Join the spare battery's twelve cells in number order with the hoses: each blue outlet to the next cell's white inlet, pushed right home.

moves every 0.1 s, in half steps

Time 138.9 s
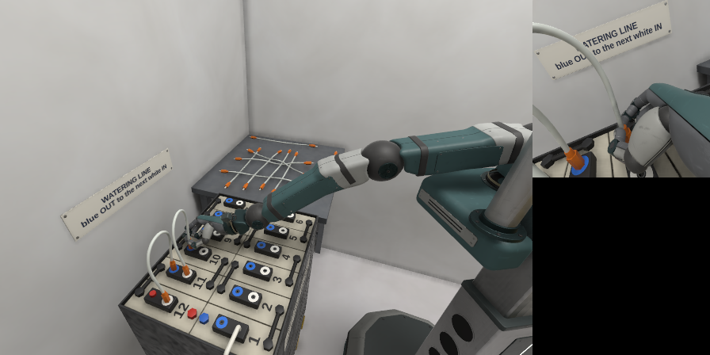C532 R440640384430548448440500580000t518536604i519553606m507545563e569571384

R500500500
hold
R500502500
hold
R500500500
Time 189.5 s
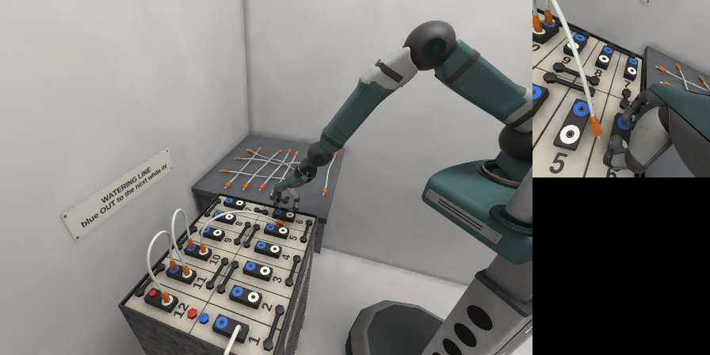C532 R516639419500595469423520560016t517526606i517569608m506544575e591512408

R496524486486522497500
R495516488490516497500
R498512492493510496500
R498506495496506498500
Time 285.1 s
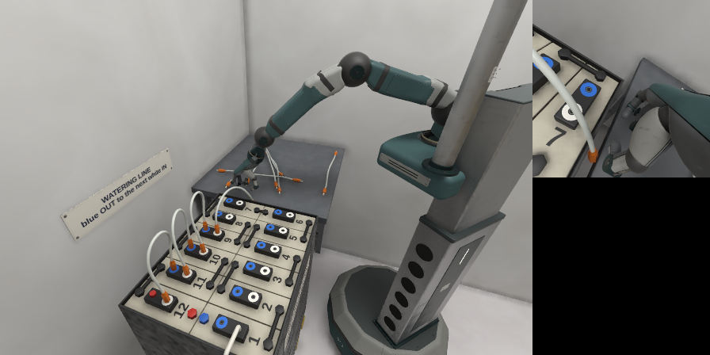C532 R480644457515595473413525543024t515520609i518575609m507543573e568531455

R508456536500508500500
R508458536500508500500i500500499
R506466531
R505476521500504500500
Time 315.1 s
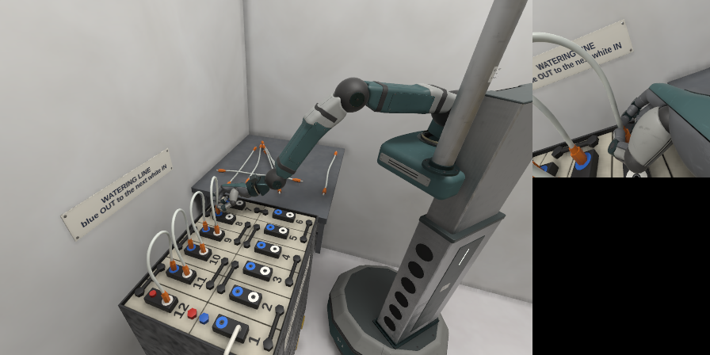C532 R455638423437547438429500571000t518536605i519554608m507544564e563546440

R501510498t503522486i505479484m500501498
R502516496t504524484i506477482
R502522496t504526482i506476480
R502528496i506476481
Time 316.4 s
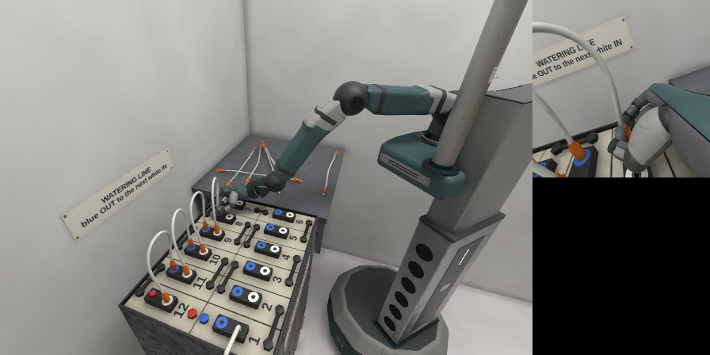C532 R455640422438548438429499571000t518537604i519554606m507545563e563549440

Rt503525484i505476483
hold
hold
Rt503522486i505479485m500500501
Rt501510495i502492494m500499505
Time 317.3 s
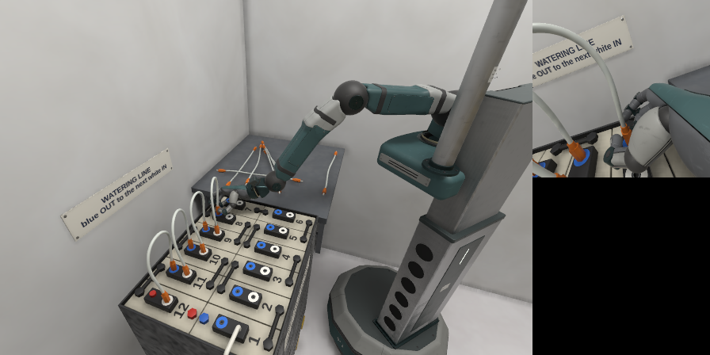C532 R455640422438547438429500571016t517525607i518570608m506543573e563548440

Rt499496500i498503500m500500502
Rt500500499i500499500
R508492507502500496500
R521482520506500494500
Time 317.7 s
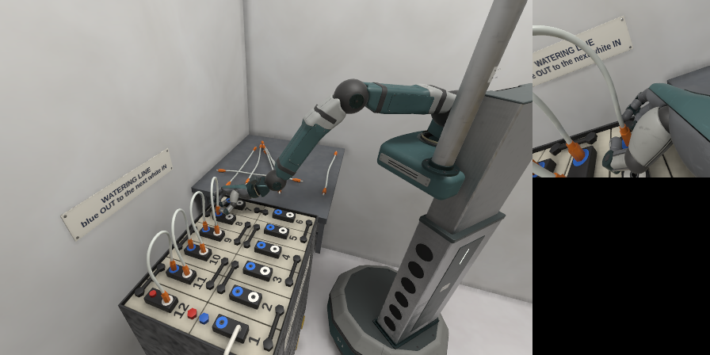C532 R456639423438549438429500571018t517524607i517570608m506544574e563547440

R538466539511502488500
R555456555515500481500
R564448562519500478500
R568446567520500476500
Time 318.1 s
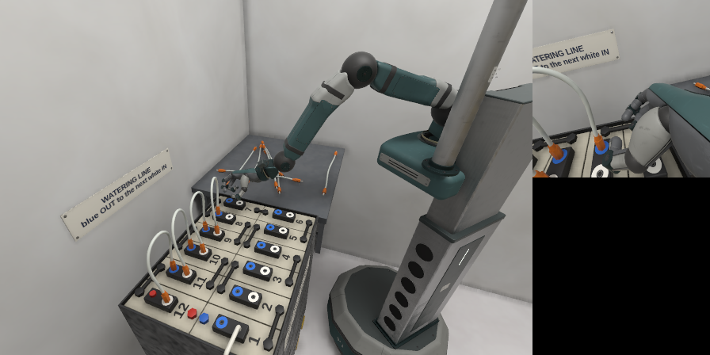C532 R467631435445562445430501571018t517524607i517570608m506544574e567530445

R568448567518500476500
R568448567516500475500
R569448569516500475500
R569448569515498472500
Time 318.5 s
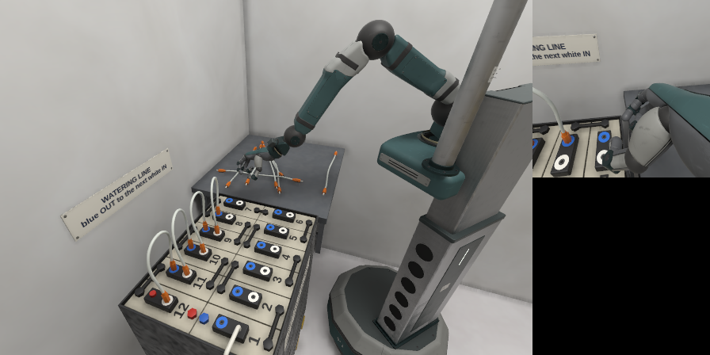C532 R482621449457577453430505572018t517524607i517570608m506544574e577512451

R569448569514498474500
R569450569513498473500
R568450571511498472500
R567450570511498472500
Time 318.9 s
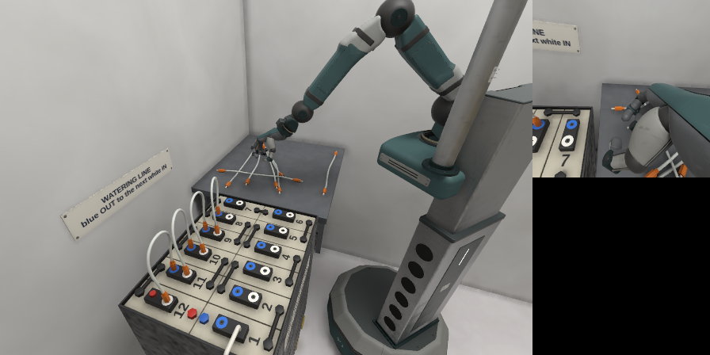C532 R496611463472587459431512572018t517524607i517570608m506544574e589498455

R568450571508498473500
R568452571506500472500
R567452573505500473500
R569452574504498472500
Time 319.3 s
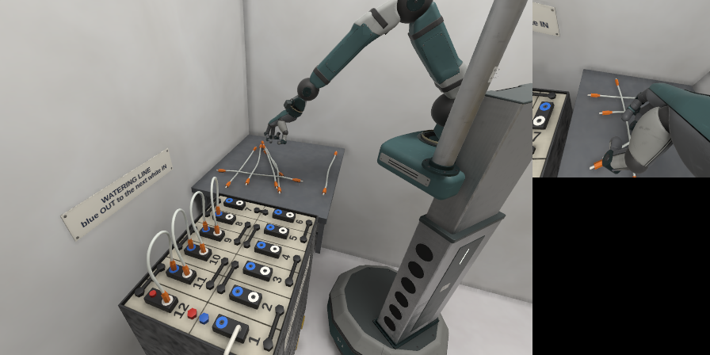C532 R511601477489592463434521572018t517524607i517570608m506544574e600490459

R569452574504498472500
R569450574501500473500
R570452577499500472500
R570452577496500473500
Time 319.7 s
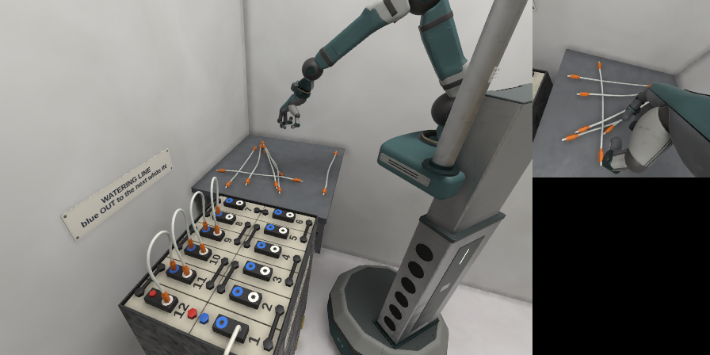C532 R525592491506593463439533572018t517524607i517570608m506544574e609485462

R568452576496500473500
R568452576494500474500
R570452577493500476500
R570454577492500477500
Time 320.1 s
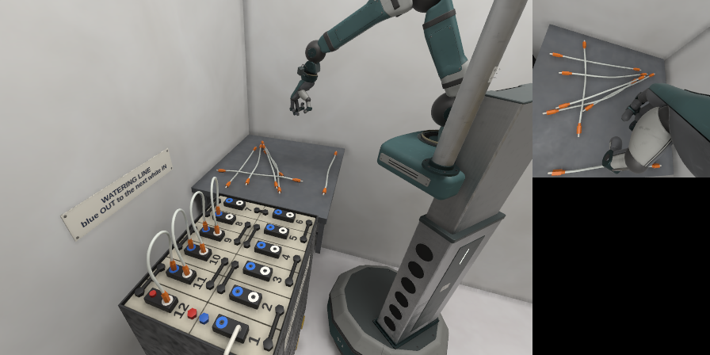C532 R540582506521589459445545570018t517524607i517570608m506544574e615483466

R563458568490500481500
R552466555492502485500
R536476538494502490500
R517488518
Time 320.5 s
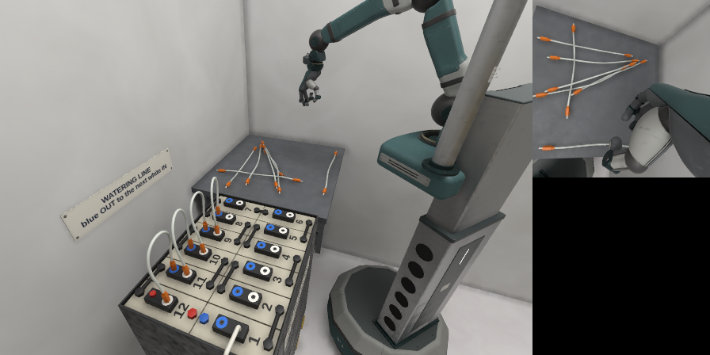C532 R549575515529584455451554569018t517524607i517570608m506544574e617484470

hold
hold
hold
R501500503
R501502503
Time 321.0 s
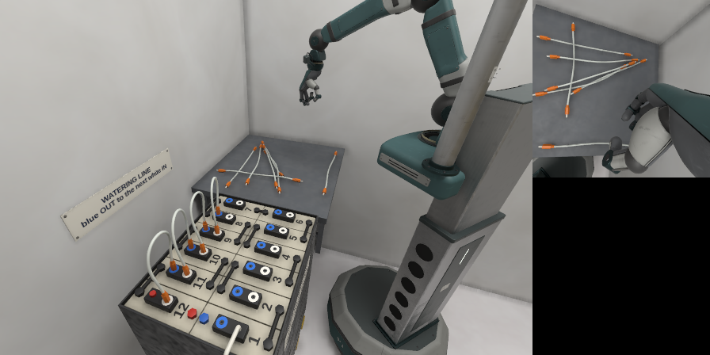C532 R550575515529584455451554568018t517524607i517570608m506544574e617484470

R501502503
hold
hold
hold
B498500496
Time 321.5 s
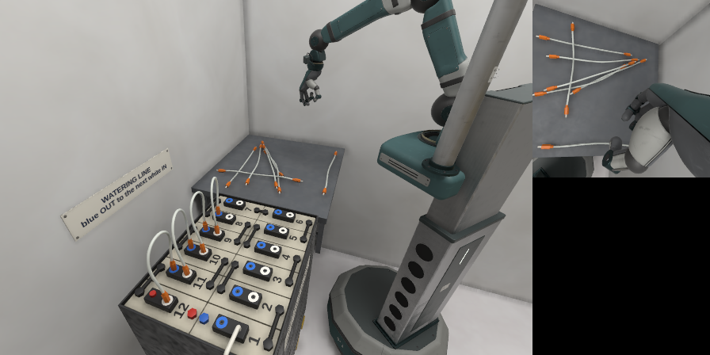C532 R550576516529584455451554569018t517524607i517570608m506544574e617484471

B491500485
B481500469
R504498500 B471501456
R504498497500502500500 B465501450
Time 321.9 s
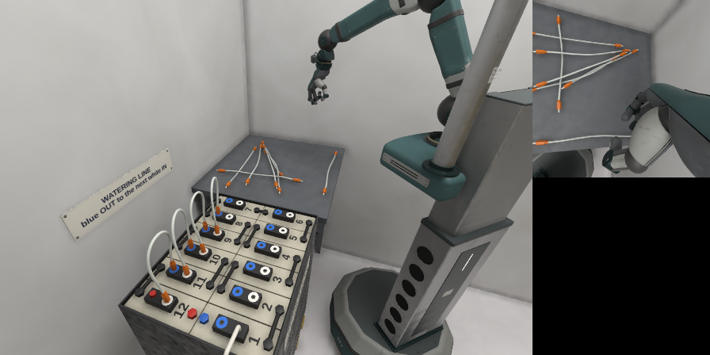C532 R561576520524584452458554573018t517524607i517570608m506544574e623484468

R501498498 B460501442
R500500500 B459501439
B460501438
B464501443
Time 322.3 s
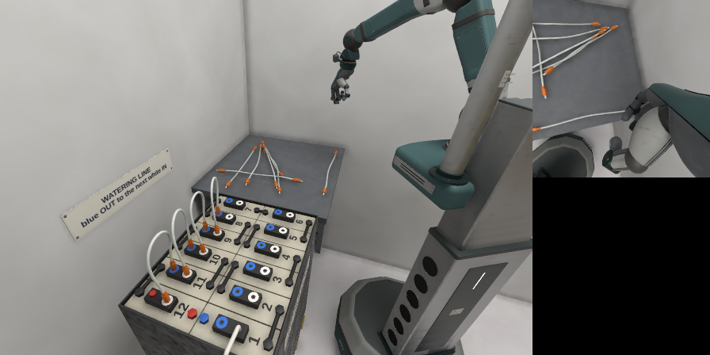C532 R584576519515584448473554580018t517524607i517570608m506544574e635484457

B471500453
B481500469
B491499485
R496502503500498500500 B502499499
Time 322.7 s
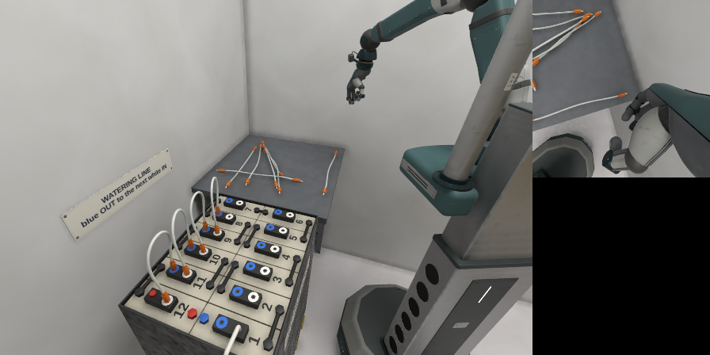C532 R596576517509584447481554582018t517524607i517570608m506544574e641484450

B514499512
B526500524
B538500534
R499500502 B548501545
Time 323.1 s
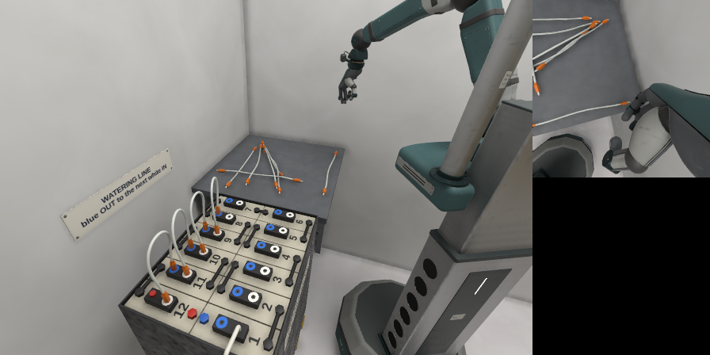C532 R587576521513584448475554581018t517524607i517570608m506544574e637484458

B556501556
R497500501 B562502565
B567503571
R497502501 B569504575
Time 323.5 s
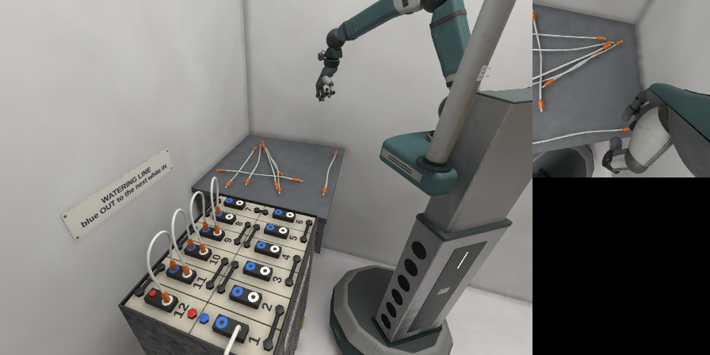C532 R564575531522584451461554575018t517524607i517570608m506544574e624484477

B568504574
B565503569
B560503564
B553502557
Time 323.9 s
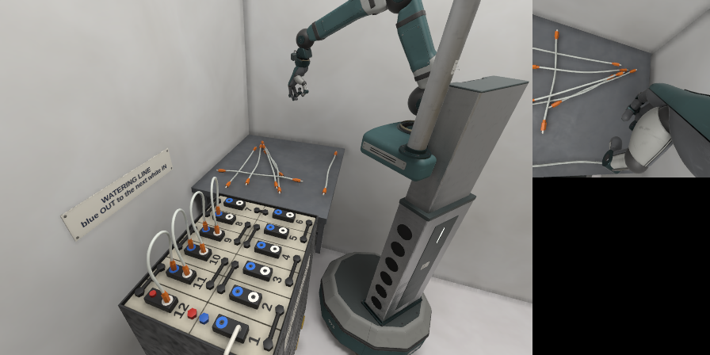C532 R537576537532584456447554566018t517524607i517570608m506544574e606484496

B543502548
B532501535
R504498497 B520500522
R504498500
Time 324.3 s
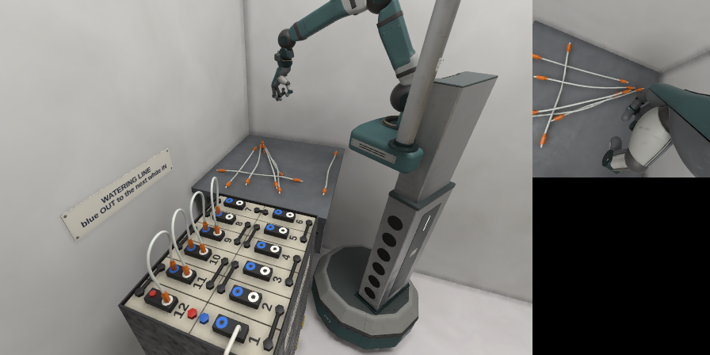C532 R522576537536584460441554560018t517524607i517570608m506544574e596484503

hold
R503498499
hold
hold
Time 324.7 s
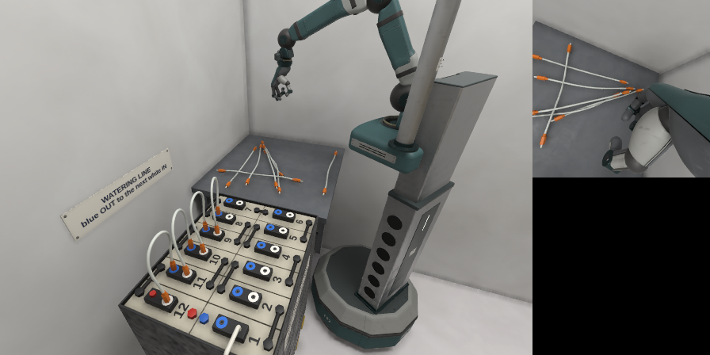C532 R522576537536584460440554559018t517524607i517570608m506544574e595484504

R492518489503498504500i500499500
R482536474504498509500t500503499i500496499m500500499
R470556459506498515500t500500499i500499500m501500500
R462570448507496517500t500501500m500500501
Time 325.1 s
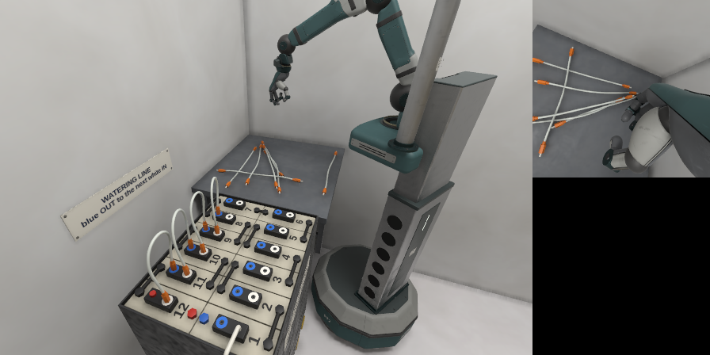C532 R518582533532587463437549560016t517525606i517568607m506544574e594484502

R461576442507496520500m500500501
R459578441506496522500
R457578440505496523500
R457578440505496525500
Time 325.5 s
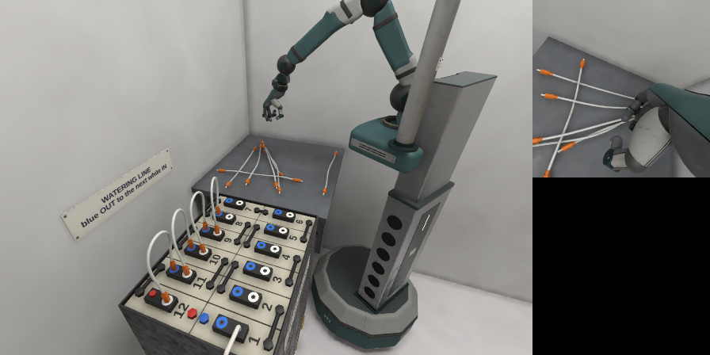C532 R509598521520592467429537560016t517525606i517569608m506544575e588487500

R458580439503498524500
R458580439502498526500
R458580439502498526500
R459580441500498525500
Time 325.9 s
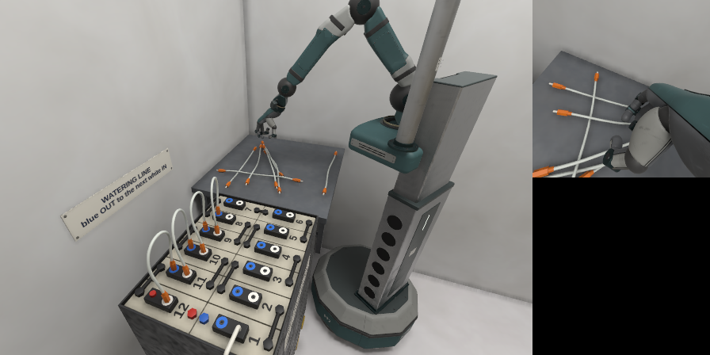C532 R501613511507595469423525559016t517525606i517569608m506544575e579492498

R459580441498498524500
R459582441498498524500
R460584444497498526500
R464586449496498525500
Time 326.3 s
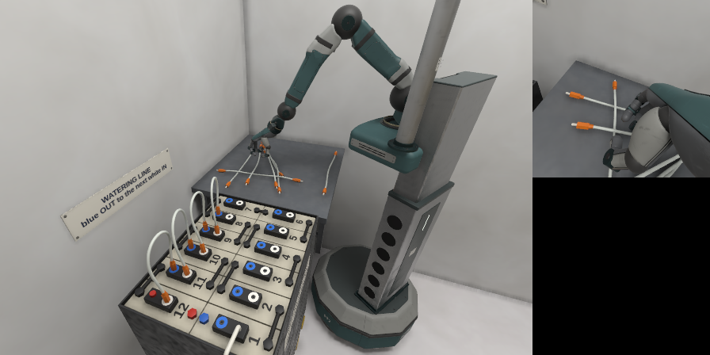C532 R491631498490594468418511557016t517525606i517569608m506544575e566504495

R471578457497500523500
R477568467497500519500
R486552479497502514500
R492538489497502510500
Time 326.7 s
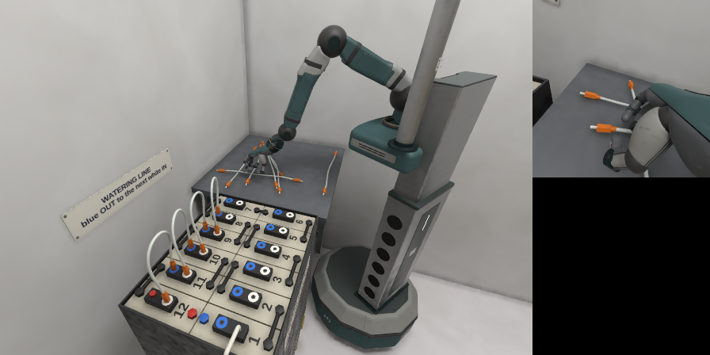C532 R486645491478591466418501557016t517525606i517569608m506544575e556517492

R497520496
R500506500
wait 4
R501500498
hold
hold
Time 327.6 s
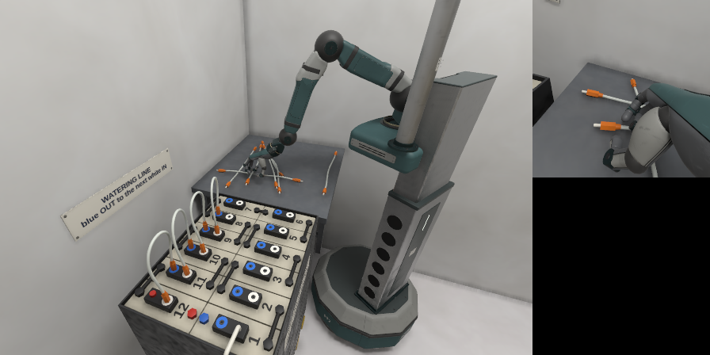C532 R486648490476591465418500557016t517525606i517569608m506544575e555519492

hold
R480510496500498500500
R464524492
R461536492500498500500
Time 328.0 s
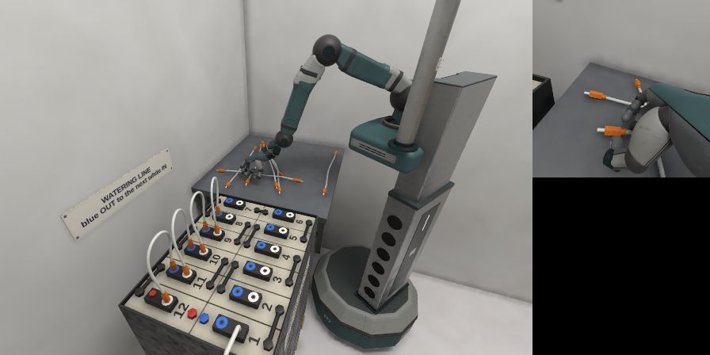C532 R481651489477591465417500556016t517525606i517569608m506544575e553522491

R475538496
R488532498
R496522500
R500512500
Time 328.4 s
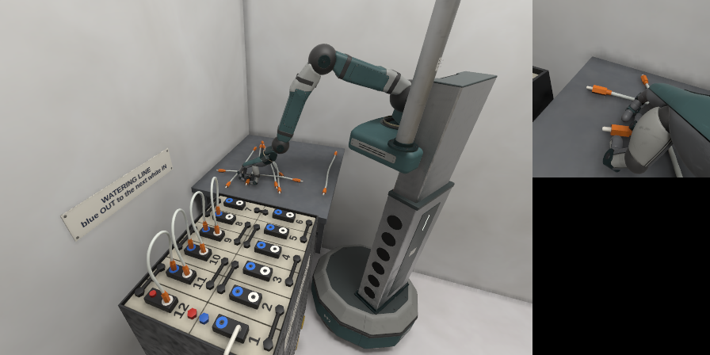C532 R478657489477591465417500556016t517525606i517569608m506543574e550529491

hold
hold
Rt501505500i501495500
hold
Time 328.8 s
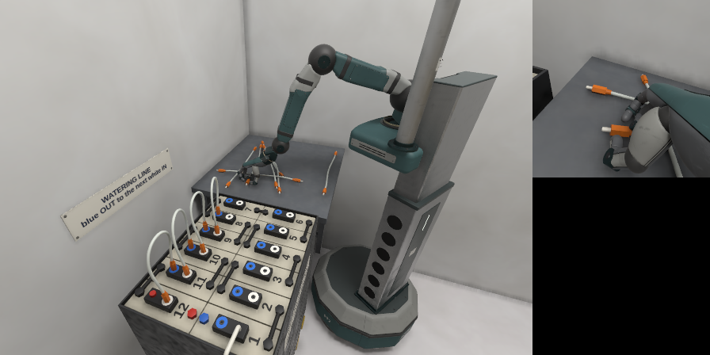C532 R478657489476591465417500556013t517527606i517567608m506543574e550529491

Ri501495500
Rt499498500i500495500
Rt499497500i500495500
Ri500495500
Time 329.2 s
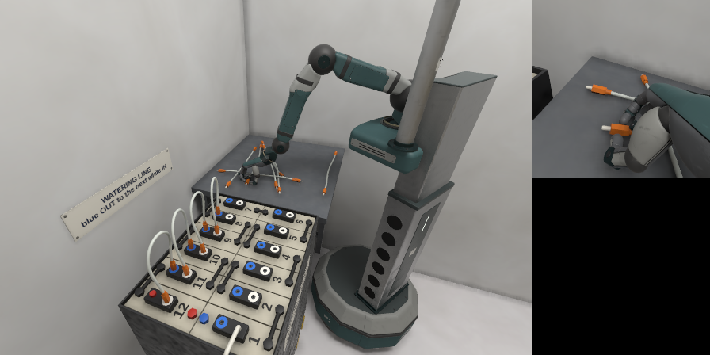C532 R478657489476591465417500556010t517527607i518561608m506543574e550529491

Rt500498500i501495500
Ri500495500
Rt501503499i501497498m500501500
Rt501512496i502491494m500500498
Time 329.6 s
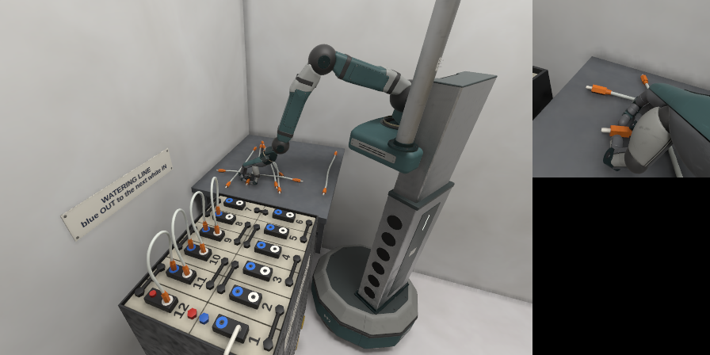C532 R478657489476591465417500556008t517527606i519557608m506544573e550529491

Rt502522490i504484487m500500497
Rt503523488i504481486m500500497
R500496500t502517491i503485491m500500497
R500490500t501515493i503486493m500500497
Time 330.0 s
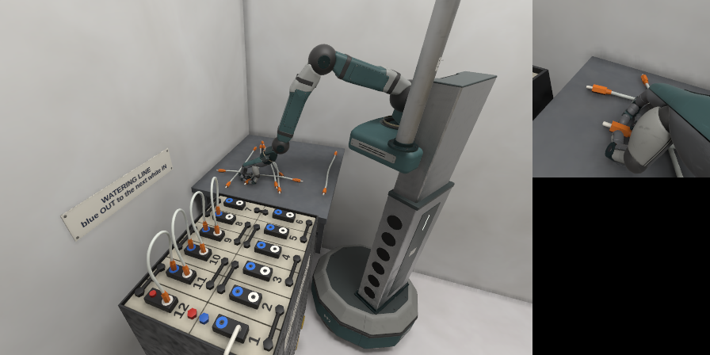C532 R478657489477591465417500556003t519533606i519556607m506544570e550529491

R500486500t500510495i502488495m500500497
R500482500i503488493m500500497
R502484501i503487492m500500497
hold
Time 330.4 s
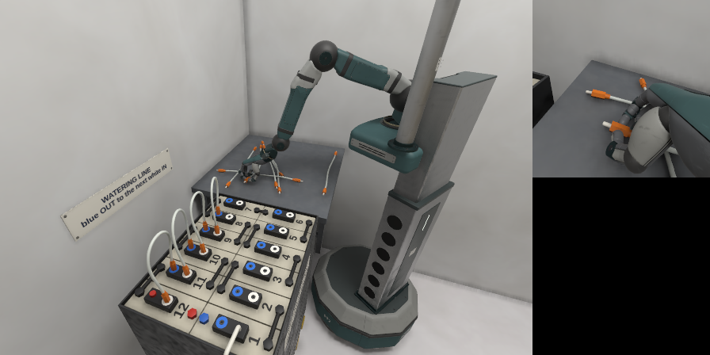C532 R478654489476591465417500556002t518533607i518557608m507544566e551527491

R500498500m500500497
hold
hold
R500510500m500501499
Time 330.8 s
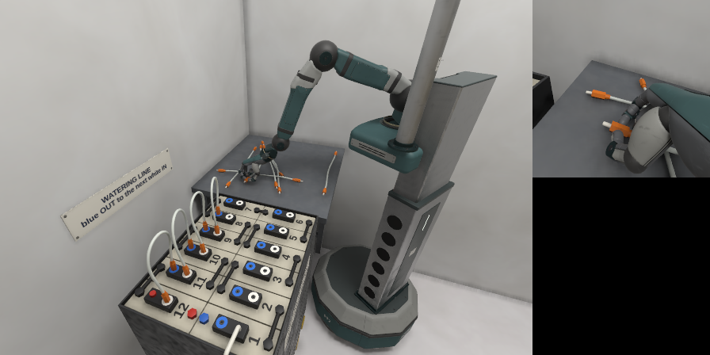C532 R478654489476591465417500556002t518533607i518557608m507544563e551527491

R500518500
R500516500
hold
hold
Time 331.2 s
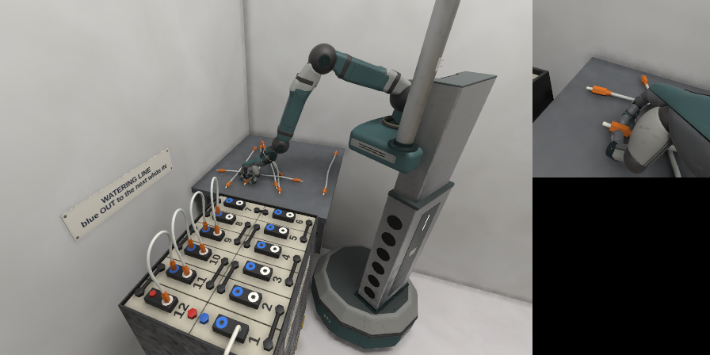C532 R478656489477591465417500556003t518533607i518557608m507545563e550529491

R502500501
Rt499507495i502490494
Rt500503498i501496498
Rt500499500i500501500
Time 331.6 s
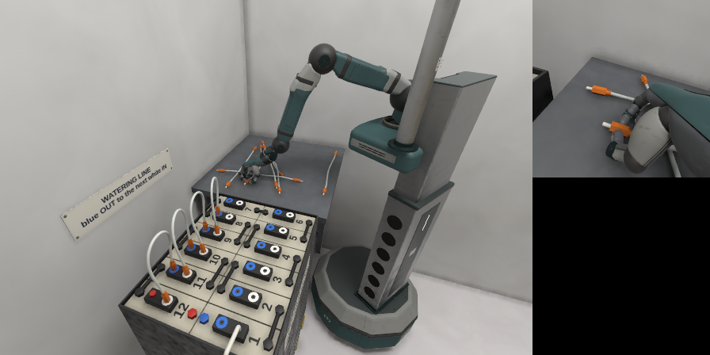C532 R478656489476591465417500556003t518533607i518557608m507545563e550529491

Rt500496500i500503500
Rt500494500i500505500
Rt499489501i499512499m500499505
Rt499493500m500498507
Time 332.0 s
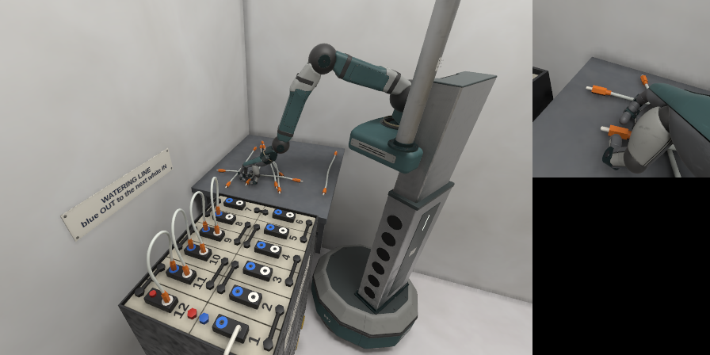C532 R478656489476591465417500556016t518524607i518566608m507544565e550529491

Rt499498499i499506499m500498508
R500496500m500500506
R500480500m500501504
R500464500m500501503
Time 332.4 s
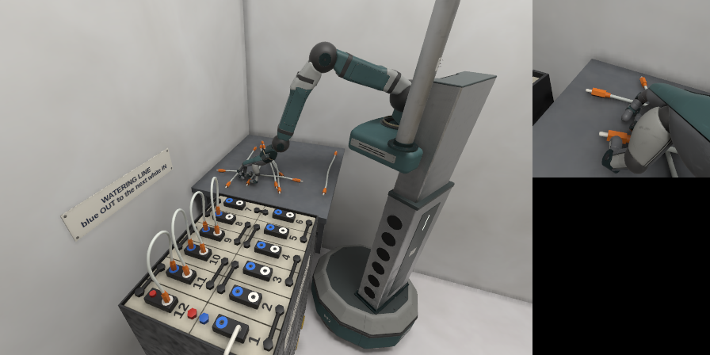C532 R478654489476591465417500556017t517524606i517569607m507543573e551528491

R500462500
R500470500
R500482500
hold
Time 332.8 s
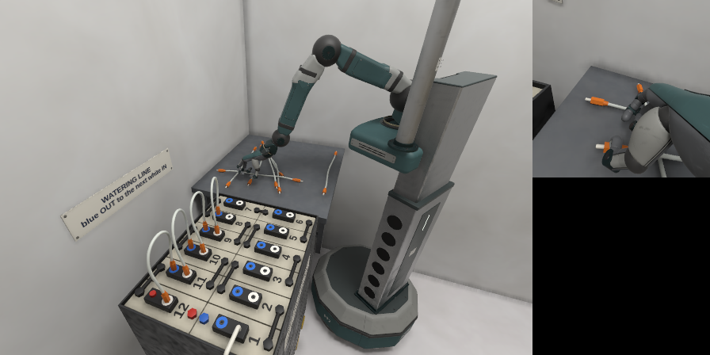C532 R478649489476591465417500556017t517525606i517569607m507544574e553523491

hold
hold
R512486502
R525476504
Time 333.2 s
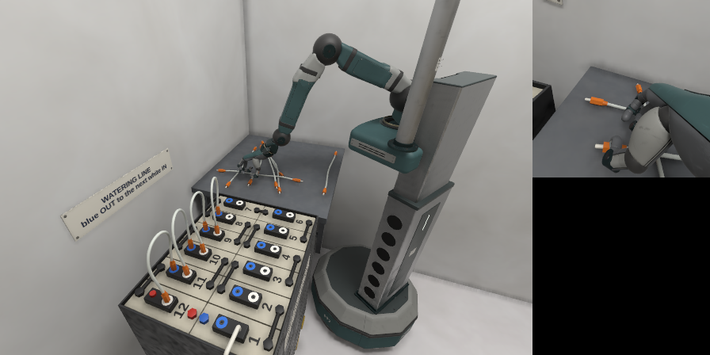C532 R480647489476591465417500556017t517525606i517569607m507544574e554521491

R533478506
R533492506500502500500
R522508505
R508518502
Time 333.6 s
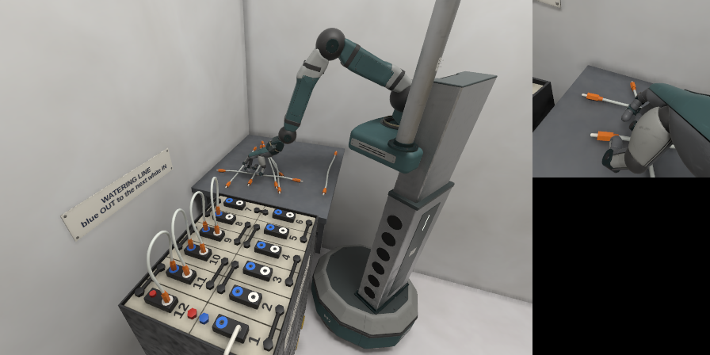C532 R485646490476591465418500557017t517525606i517569607m507544574e556518492

R503516499
hold
hold
hold
R488514493500498500500
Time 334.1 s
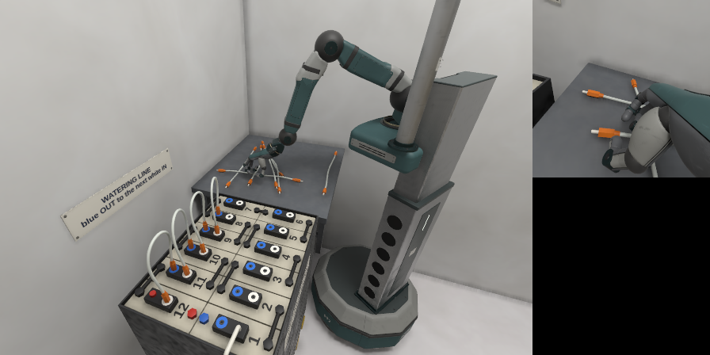C532 R485648490476591465418500557017t517525606i517569607m507544574e555519492

R476530485500496500500
R478540486
R487538491
R496530495
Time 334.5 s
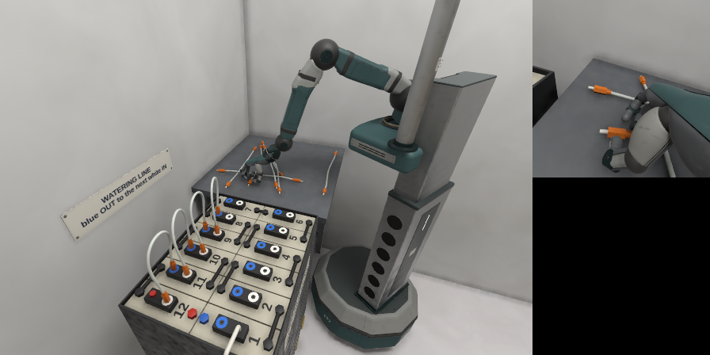C532 R482655488477591465417500555017t517525606i517569607m507544574e552526491

R499520497
R500510500
hold
hold
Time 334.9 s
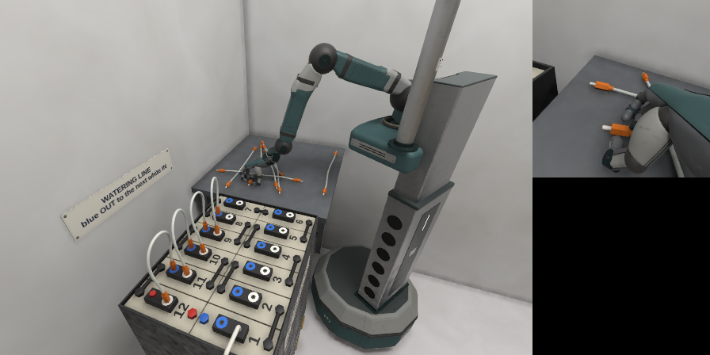C532 R481657487477591465417500555017t517525606i517569607m507543573e551529491

Rm499500501
Rt500504500i500496500
Rt500505500i500495500m500500501
hold
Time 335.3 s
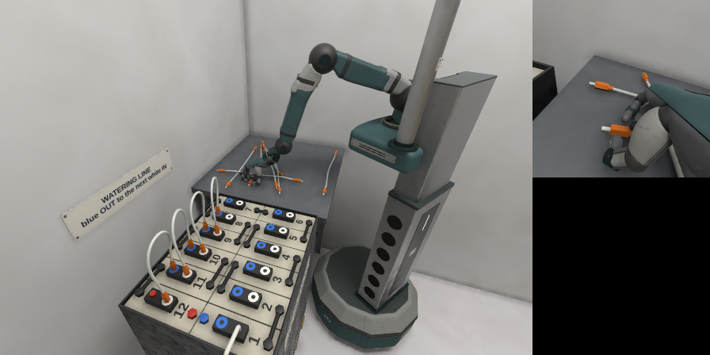C532 R481657487477591465417500555013t517527606i517567608m506543573e551529491

Ri500495500
Rt500497500i501495500
Ri501495500
Ri501495500
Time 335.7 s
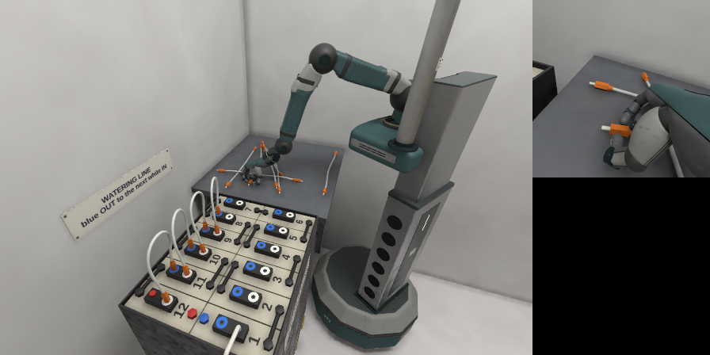C532 R481657487477591465417500555010t517527606i518561608m506543573e551529491

Ri500495500
Ri500495500
Ri499500500
Rt500506498i501495497m500501500
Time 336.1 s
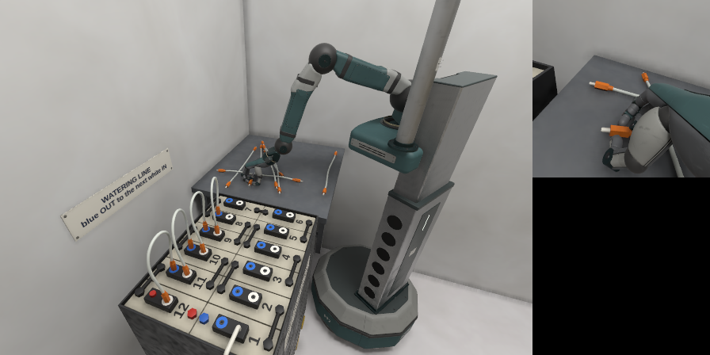C532 R481657488477591465417500555010t517526606i518557608m507543573e551529491

Rt501516494i503488491m500500498
Rt503524489i505480485m500500497
R501502498t502520490i504483488m500500497
Rt501516491i503484490m500500497
